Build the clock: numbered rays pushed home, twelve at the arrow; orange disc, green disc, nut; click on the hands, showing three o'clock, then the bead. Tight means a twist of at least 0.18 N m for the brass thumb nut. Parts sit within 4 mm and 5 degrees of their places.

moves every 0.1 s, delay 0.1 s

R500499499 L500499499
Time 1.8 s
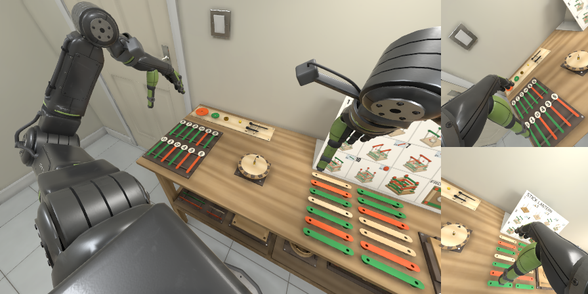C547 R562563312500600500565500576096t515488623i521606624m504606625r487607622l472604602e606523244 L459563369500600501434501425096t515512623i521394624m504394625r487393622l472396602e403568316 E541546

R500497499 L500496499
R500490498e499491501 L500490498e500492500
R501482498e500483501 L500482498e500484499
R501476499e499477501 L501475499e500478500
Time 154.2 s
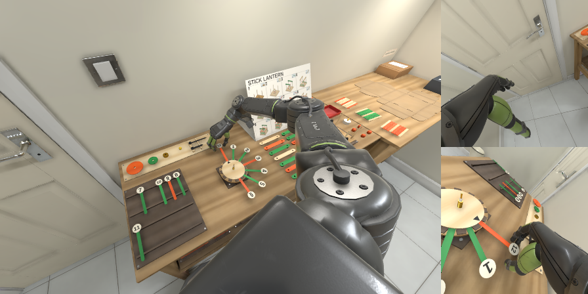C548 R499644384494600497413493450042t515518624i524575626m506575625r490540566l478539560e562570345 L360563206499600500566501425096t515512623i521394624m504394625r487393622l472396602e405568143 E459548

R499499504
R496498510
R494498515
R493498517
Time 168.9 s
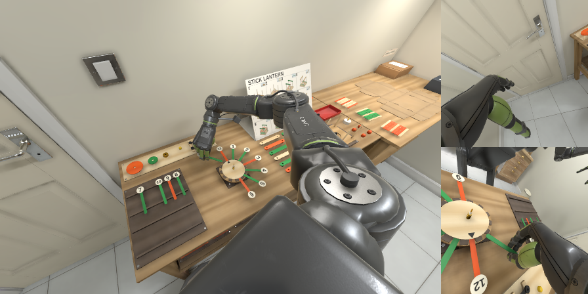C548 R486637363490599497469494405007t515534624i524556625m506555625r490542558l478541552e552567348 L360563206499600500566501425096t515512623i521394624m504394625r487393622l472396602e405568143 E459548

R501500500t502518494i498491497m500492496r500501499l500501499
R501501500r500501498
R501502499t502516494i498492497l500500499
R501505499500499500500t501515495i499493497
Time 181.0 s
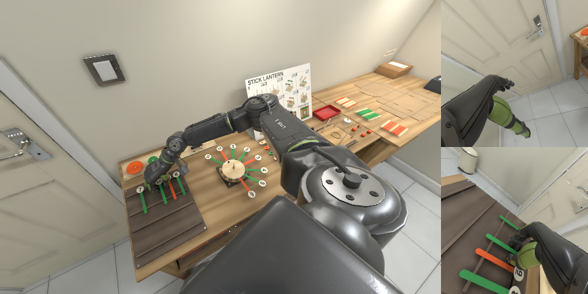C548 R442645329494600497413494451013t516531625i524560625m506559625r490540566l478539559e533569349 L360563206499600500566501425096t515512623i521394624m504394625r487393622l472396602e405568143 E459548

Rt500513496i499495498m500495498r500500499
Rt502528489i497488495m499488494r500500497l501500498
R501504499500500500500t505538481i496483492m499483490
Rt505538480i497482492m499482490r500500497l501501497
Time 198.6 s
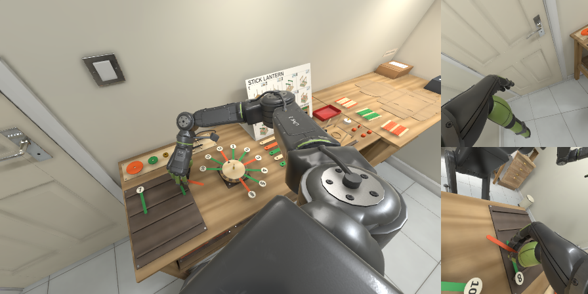C548 R472635332495600493493493401006t514536625i524556626m506557626r490540566l479539560e542566349 L360563206500600500566501425096t515512623i521394624m504394625r487393622l472396602e405568143 E459548

R534500498500456502500t502512496
R533500498500458502500
R528501499500464502500m500493497
R522503500500472501500t501513496i498494498e496495501
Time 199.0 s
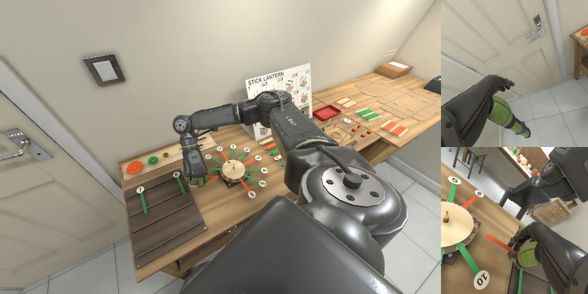C548 R485636332496599490552494415006t515536625i524557626m506556626r490540566l479539560e541566349 L360563206500600500566501425096t515512623i521394624m504394625r487393622l472396602e405568143 E459548

R515504500501482501500e498496501
R508504500501490501500
R504503500500496500500t501514495m500493496
Ri499494497
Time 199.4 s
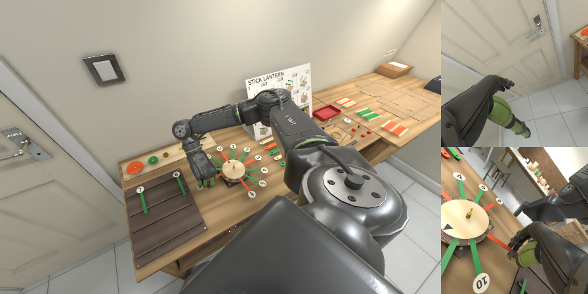C548 R489637332497599490567495426006t515536625i523557626m506556625r490540566l479539560e541566349 L360563206500600500566501425096t515512623i521394624m504394625r487393622l472396602e405568143 E459548

Ri499493497
Rt501515495
hold
hold
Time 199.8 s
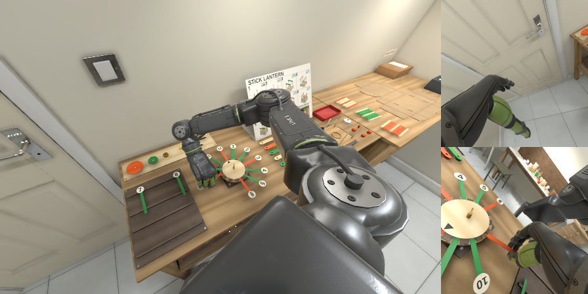C548 R489637332497599490566495426006t515536625i523556625m507556625r490540566l479539560e540566349 L360563206499600500566501425096t515512623i521394624m504394625r487393622l472396602e405568143 E459548

R502500500t501516495
R502502500i499493498m499493497
R502505500500499500500
R502507500
R502507500t501517494
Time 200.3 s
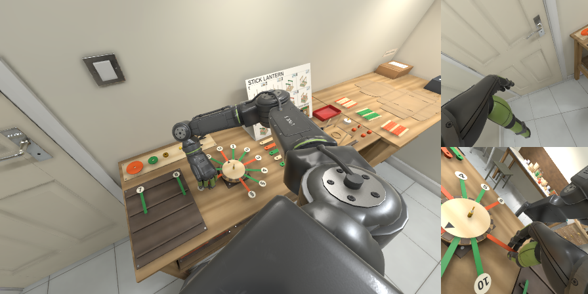C548 R489640332497599490567494426005t515536625i524557626m506557625r490540566l479539560e540567349 L360563206499600500566501425096t515512623i521394624m504394625r487393622l472396602e405568143 E459548

R502505500501500500500
R503502501
R504500501i499492497m500492497
R507499503500500499500t502517494
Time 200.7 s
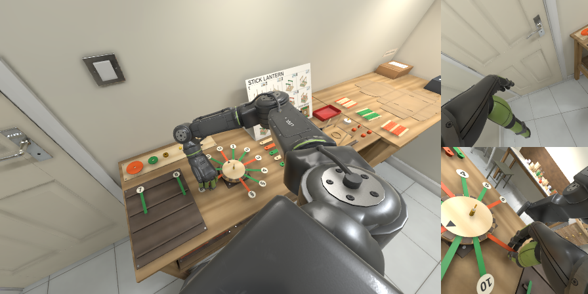C548 R490641332497600491567495426005t515537625i524556626m506557626r490540566l479539560e540567349 L360563206500600500566501425096t515512623i521394624m504394625r487393622l472396602e405568143 E459548

R508499504i498492497
R507500504t502518494m499491496
R505500503501500500500
Ri498492497
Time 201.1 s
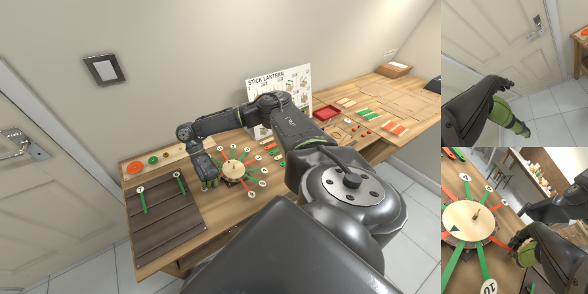C548 R492641334498600491567495426005t513537625i524556626m507557626r490540566l479539560e542567349 L360563206500600500566501425096t515512623i521394624m504394625r487393622l472396602e405568143 E459548

Rm499491495
Rt504518493
Rt504519493
Rt505519493m498490495
hold
Rt505513494i499498497m499496496
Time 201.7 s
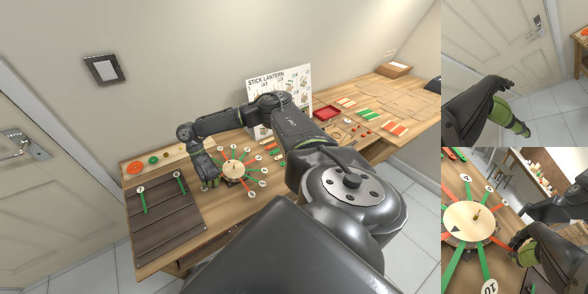C548 R492641334498600492567495426005t513537625i523556626m505557626r490540566l479539560e542567349 L361563206500600500566501425096t515512623i521394624m504394625r487393622l472396602e405568143 E459548

Rt506506494i500504497m500503496
Rt506504495i500506498m500505497
Rt504502496i500506499m500505498
R502499500t502499498i500506500m500504499
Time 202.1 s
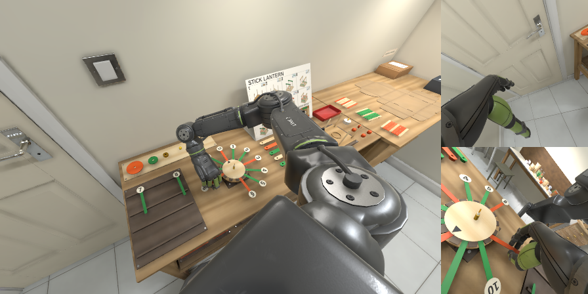C548 R493641334498600492567495426009t518538620i523562623m505562622r490540566l479539560e542567349 L360563206499600500566501425096t515512623i521394624m504394625r487393622l472396602e405568143 E459548

Rt500496500i500504501m501503500
Rt499494502i500503502m501503502
Rt497491504m501502503
R500499500500499500500t497492504
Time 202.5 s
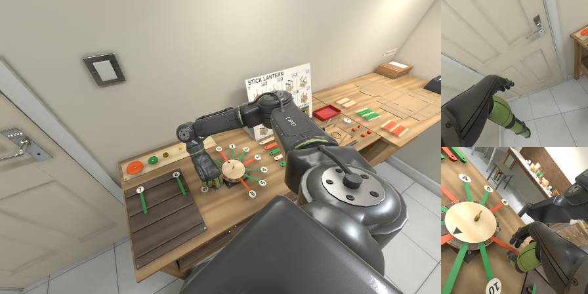C548 R493641334498600492567495426021t517531623i523567625m506567624r490540566l479539560e542567349 L360563206499600500566501425096t515512623i521394624m504394625r487393622l472396602e405568143 E459548

hold
R500499500
R501496500
R501492500
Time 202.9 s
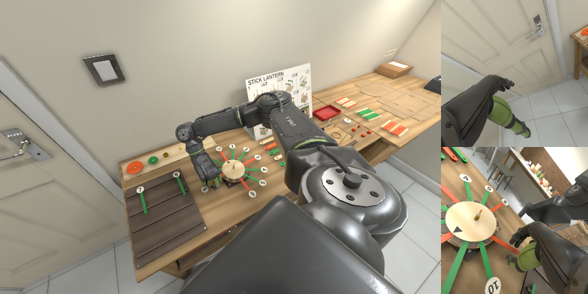C548 R492640334499600492568495427025t516527624i523567625m506567625r490540566l479539560e542567349 L360563206500600500566500425096t515512623i521394624m504394625r487393622l472396602e405568143 E459548

R498490498
R493491495500501499500
R482495490501504498500
R472498487502506498500t499503500i500496500m500497500e472500499
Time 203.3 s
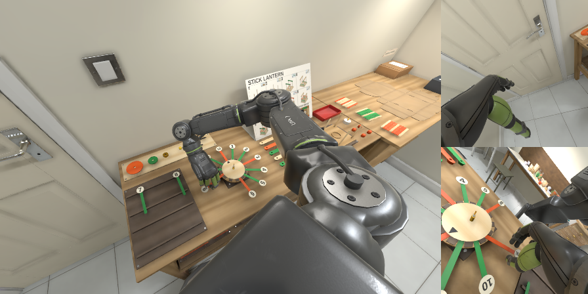C548 R488637332500600492566494425025t516527624i523567625m506567625r490540566l479539560e538566349 L360563206499600500566501425096t515512623i521394624m504394625r487393622l472396602e405568143 E459548

R470499485503507497500t500512497i500496499m500496498l500500499e470502497
R473500486503506498500t500503500i500497500m500497500l500499500e474505496
R483506490501504499500t501513496i499495498m500495498r500500499l500500499e483507496
R494511496t500496502i500500501m500500502r500500501l500500501e490507497
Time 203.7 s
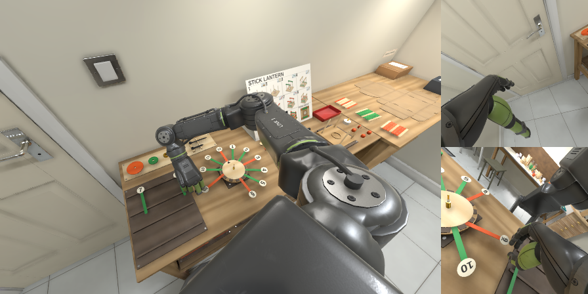C548 R477639326503600495559495419013t515535623i523563625m506562624r490540566l479539559e528568348 L361564206500600500566500425096t515512623i521394624m504394625r487393622l472396602e406568143 E459548

R499510499t501509497i500496499m500496499r500501499l500500499
R501507500t499493502i501502501m500502501r500500501l500500501
R501503500
Rt499492502m500503501
